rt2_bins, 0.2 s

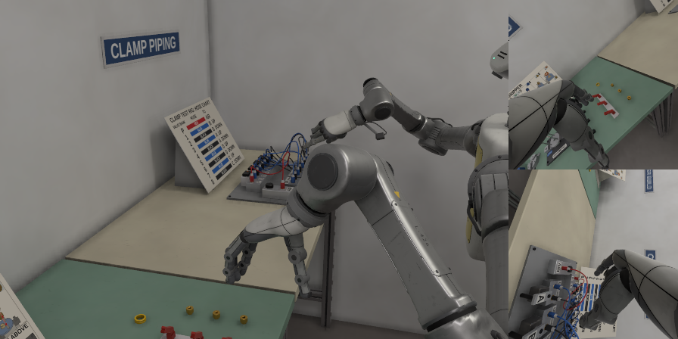R 608 -286 1052, 67 -39 -63, 52 85 3, 58, tips 10 1 134, 16 103 135, 7 47 80, -11 44 71. L 402 528 1052, 0 0 -100, -100 0 0, 104, tips 9 10 133, 25 -112 135, 7 -113 135, -11 -113 131. Base. Camera 120 1146 1469, 43 -85 -32, -89 -45 -1

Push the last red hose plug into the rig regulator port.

0 112 100 138 123 123 127 80 127 123 127 128 133 127 128 128 128 128 128 128 128 128 128 128 128 128 0 128 128 128 128 128 128 128 128 128 128 128 128 128 128 128
